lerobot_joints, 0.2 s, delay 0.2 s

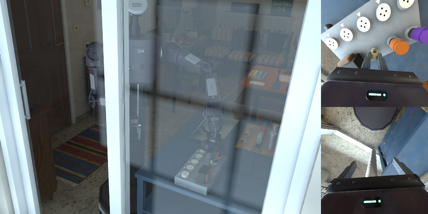R joints -2 2 -32 113 2 -110 30, 373 -43 127, 0 0 -100, 0 100 0, 110. L joints 81 37 -108 50 -68 9 129, 588 370 98, 0 0 -100, -39 92 0, 19. Torso joints 829. Base. Camera 1848 -59 961, -91 12 -40, 11 99 3
{"right_j1.pos": -2.0, "right_j2.pos": 2.1, "right_j3.pos": -32.0, "right_j4.pos": 113.3, "right_j5.pos": 2.0, "right_j6.pos": -110.5, "right_j7.pos": 30.2, "right_grip.pos": 100, "left_j1.pos": 81.4, "left_j2.pos": 37.2, "left_j3.pos": -107.7, "left_j4.pos": 49.8, "left_j5.pos": -67.9, "left_j6.pos": 8.9, "left_j7.pos": 128.5, "left_grip.pos": 17, "t1.pos": 829.1, "forward.pos": 0.0, "left.pos": 0.0, "turn_left.pos": 0.0}

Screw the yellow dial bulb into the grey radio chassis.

{"right_j1.pos": -1.9, "right_j2.pos": 2.1, "right_j3.pos": -32.0, "right_j4.pos": 113.3, "right_j5.pos": 2.0, "right_j6.pos": -110.5, "right_j7.pos": 30.2, "right_grip.pos": 100, "left_j1.pos": 80.0, "left_j2.pos": 37.1, "left_j3.pos": -104.9, "left_j4.pos": 48.6, "left_j5.pos": -68.9, "left_j6.pos": 7.4, "left_j7.pos": 136.8, "left_grip.pos": 0, "t1.pos": 829.1, "forward.pos": 0.0, "left.pos": 0.0, "turn_left.pos": 0.0}
